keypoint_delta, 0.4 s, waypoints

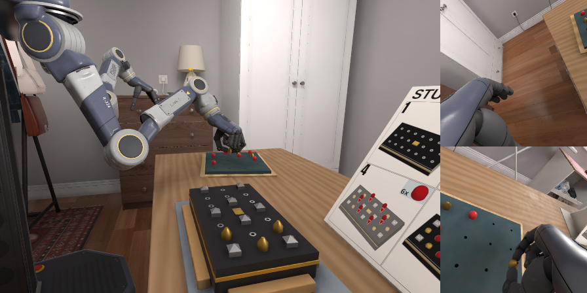R 33 190 780, 0 100 1, 95 0 -30, 4, tips 18 33 106, 18 59 108, 6 45 65, -10 40 58, -21 41 52. L -336 54 1104, 1 100 -1, -85 0 -52, 96, tips 15 12 123, 21 -106 124, 4 -106 125, -13 -107 122, -28 -104 102. Base. Camera 248, 0 21 98, 100 0 0

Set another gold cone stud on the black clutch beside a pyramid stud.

R507490397504499498496499501t500502499i501497499m500500501r500501499l501500500 L500500500 B500500500
